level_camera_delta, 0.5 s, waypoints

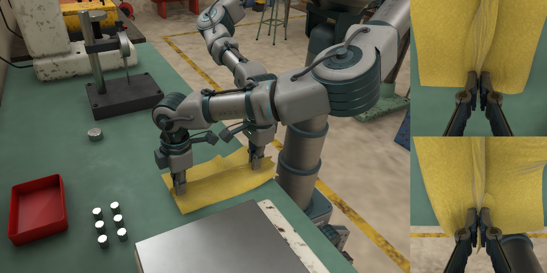R 129 539 606, 0 100 -1, -45 1 89, 2. L -69 539 517, 0 100 1, 45 1 -89, 3. Base. Camera 560, -1 60 80, 100 1 0

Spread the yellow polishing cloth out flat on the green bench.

R497505507500501500521 L496505507500500500522
